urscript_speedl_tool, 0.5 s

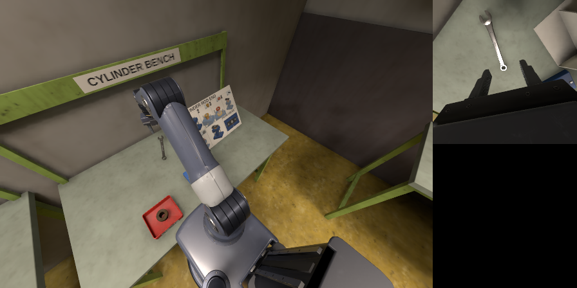R -330 600 578, 0 100 0, 94 0 33, 60. Base. Camera 780, 0 78 62, 100 0 0

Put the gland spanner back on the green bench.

speedl(in_tool([-0.001, 0.002, -0.004, 0.00, 0.00, 0.00]), a=5)
rq_move(116)
set_base([0.000, 0.000, 0.000])
